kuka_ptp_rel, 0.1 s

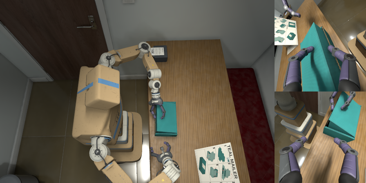R joints 97 52 -99 95 -64 43 120, 360 -211 149, -25 66 -71, 93 36 1, 79, tips 0 -48 146, 0 47 147. L joints 69 36 -84 112 -35 -6 120, 371 -5 109, 12 -81 -57, -81 25 -53, 39, tips 0 30 146, 0 -25 146. Torso joints 455. Base. Camera 256 -403 1501, -2 39 -92, 100 0 -3

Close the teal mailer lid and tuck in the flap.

R: GRIP(79.1)
L: PTP_REL {A1 0.01, A2 0.14, A3 0.07, A4 -0.02, A5 -0.13, A6 0.31, A7 0.28}
L: GRIP(23.9)
L: SET_index({index_x 0.0, index_y 1.2, index_z -0.5})
